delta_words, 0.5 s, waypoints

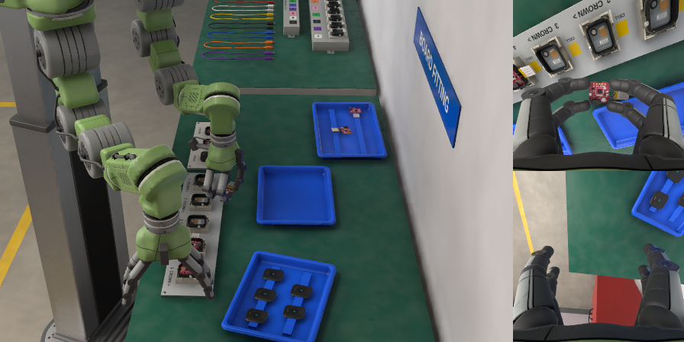R -161 896 963, 0 100 0, 99 0 13, 126, tips 18 -74 147, 18 74 147, -18 74 147, -18 -74 147. L -78 1014 1427, 1 100 1, 41 -1 91, 24, tips 18 21 130, 18 -19 130, -18 -19 130, -18 20 130. Base. Camera 1883, 0 55 83, 100 0 0

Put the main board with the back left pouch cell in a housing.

R right 0i500500500m500500500r500500500 L left 49 up 1 near 54 ccw 21 close 15t500496498i500507497m500508496r500492496 B500500500
